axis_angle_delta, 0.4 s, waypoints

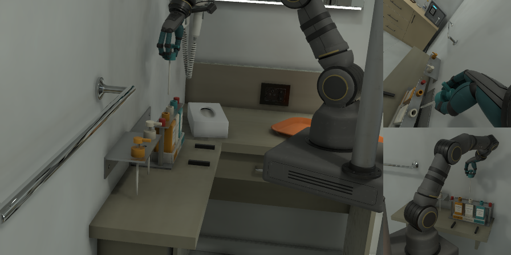R 500 132 294, 0 1 -100, 0 100 1, 25, tips 13 19 104, 18 56 105, 3 57 105. Base. Camera -360 1397 571, 50 -81 -30, -84 -54 5

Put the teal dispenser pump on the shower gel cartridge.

position: 2.9 -7.1 -2.8; rotation: -0.43 0.19 -0.88 0.4; gripper: 1.0; thumb: 0.1 1.3 -0.3; index: -0.1 -0.7 -0.2; middle: 0.0 -0.5 -0.2
base: 0.0 0.0 0.0
